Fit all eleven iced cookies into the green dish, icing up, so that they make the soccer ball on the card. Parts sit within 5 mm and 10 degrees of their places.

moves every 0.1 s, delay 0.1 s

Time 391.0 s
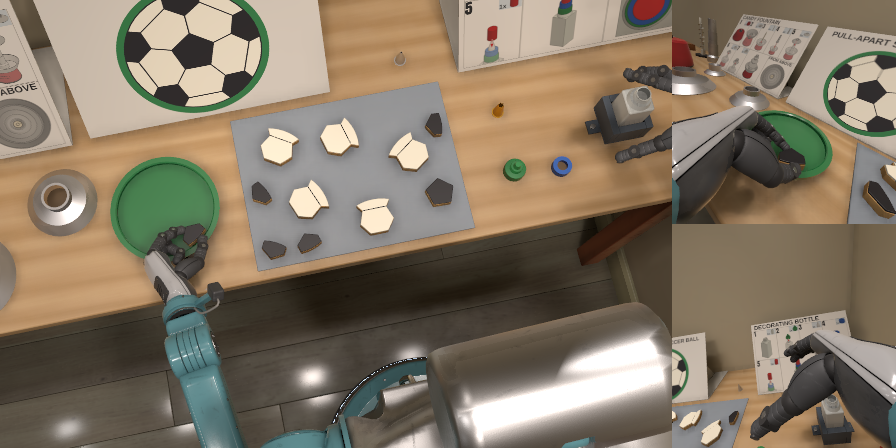C576 R605772355422559520516487598096t515488623i521606624m504606625e663792268 L443833326533557575592500460013t516472624i515434625m507456567e476808212

L500490500t500502500i500498500
L501483501t500503500i500497500
L507484505500504500500t500506500i500494500m500500502
L515490510499509500500t500506500i500494500m500500505
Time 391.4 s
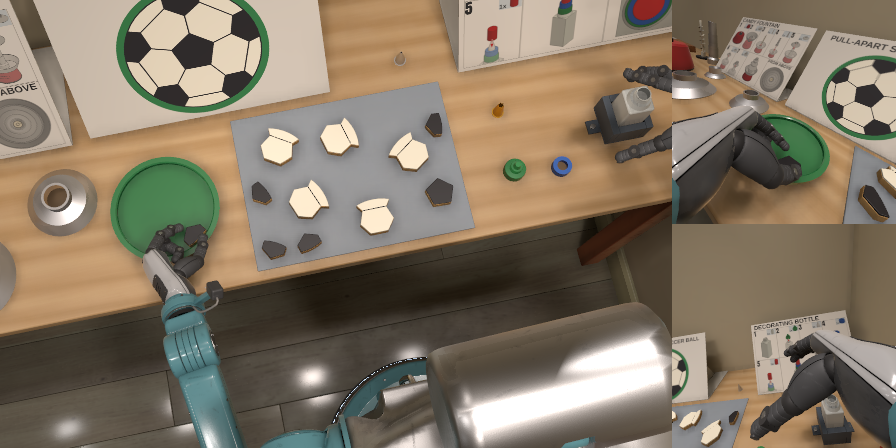C576 R605772355422559520516487598096t515488623i521606624m504606625e663792268 L443829326532557575592500460016t515474624i515432625m507456567e476808212

L523496516499513501500m500500506
L529499520498516501500
L531500521498517501500m499500503
L531500521498517501500
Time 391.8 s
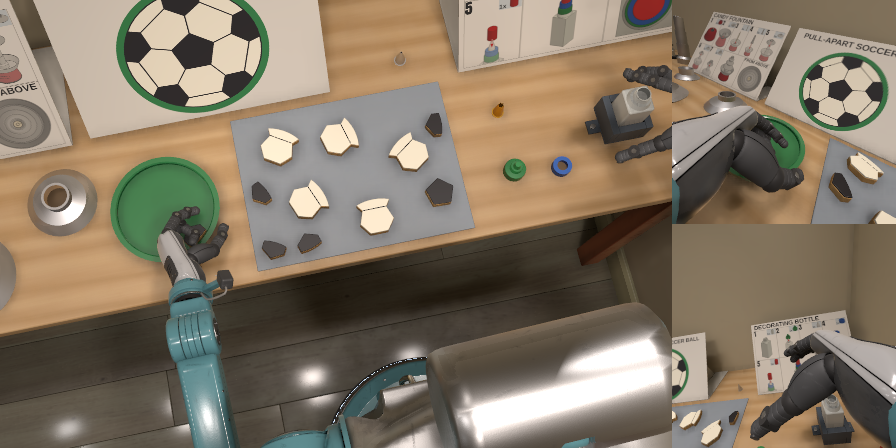C576 R605772355422559520516487598096t515488623i521606624m504606625e663792268 L455826333546559566582500443024t515480624i515426625m507456573e466806217

L531502521499517501500
L530504520499517501500e475492522
L523506515499513501500e481493518
L514506510499508501500e489495513
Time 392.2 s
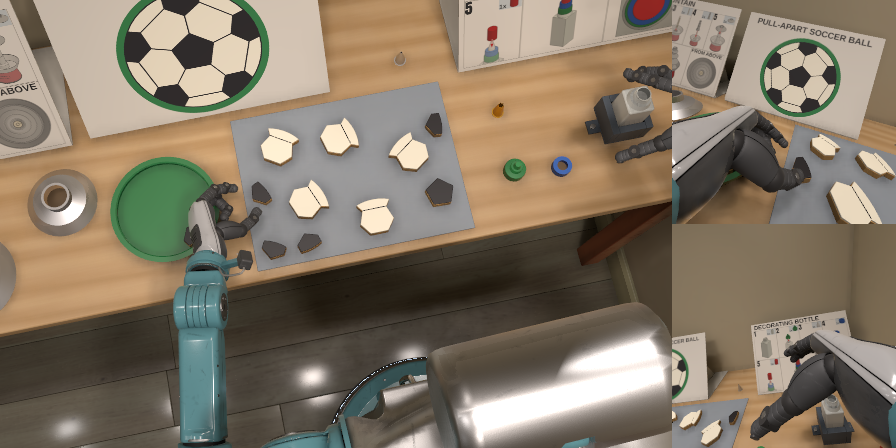C576 R605772355422559520516487598096t515488623i521606624m504606625e663792268 L467827341558561554568500426024t515480624i515426625m506457574e459804224

L507504504
hold
L500501500
hold
